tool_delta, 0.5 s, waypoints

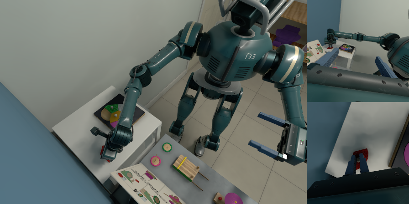R -188 715 268, -45 89 6, 13 0 99, 12. L 354 464 254, -83 7 55, 55 -4 83, 110. Base. Camera 1619, 3 79 61, 100 -3 0

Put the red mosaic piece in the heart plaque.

R523502458510500480488 B500500500
